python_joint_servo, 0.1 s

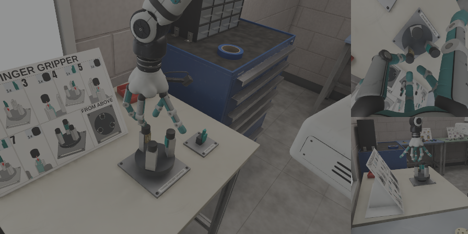R joints -29 43 102 0 35 -64, 528 258 177, 0 0 -100, -5 100 0, 37, tips 0 -27 146, 109 -35 133, 15 21 147, -15 21 147, -111 -36 131. Torso joints 841. Base. Camera 45 566 616, 61 -52 -60, -59 -80 9
arm.servo_j([-0.502, 0.750, 1.786, 0.002, 0.603, -1.120])
arm.gripper.move(0.037)
arm.move_thumb(0.000, -0.027, 0.146)
arm.move_index(0.109, -0.035, 0.133)
arm.move_middle(0.015, 0.021, 0.147)
arm.move_ring(-0.015, 0.021, 0.147)
arm.move_little(-0.111, -0.036, 0.131)
torso.move(0.841)
base.move(0.000, 0.000, 0.000)

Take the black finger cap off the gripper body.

arm.servo_j([-0.503, 0.766, 1.780, 0.002, 0.592, -1.120])
arm.gripper.move(0.038)
arm.move_thumb(0.000, -0.028, 0.146)
arm.move_index(0.113, -0.036, 0.129)
arm.move_little(-0.114, -0.037, 0.128)
